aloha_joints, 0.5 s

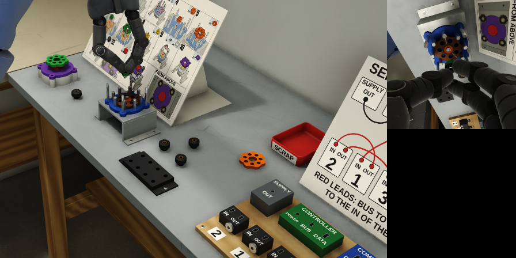R joints 144 2 -133 117 -53 37 -147, 616 -21 164, 0 -28 -96, 91 -39 12, 0, tips 0 -9 175, 15 10 177, -15 5 176. Torso joints 547. Camera -159 -977 832, 60 57 -56, 71 -70 5
[2.505, 0.042, -2.314, 2.037, -0.929, 0.649, -2.560, 0.00, 0.000, -0.009, 0.175, 0.015, 0.010, 0.177, -0.015, 0.005, 0.176, 0.547]

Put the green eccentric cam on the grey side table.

[2.504, -0.055, -2.249, 1.896, -0.963, 0.753, -2.563, 0.00, 0.000, -0.005, 0.173, 0.015, 0.005, 0.175, -0.015, 0.003, 0.176, 0.546]
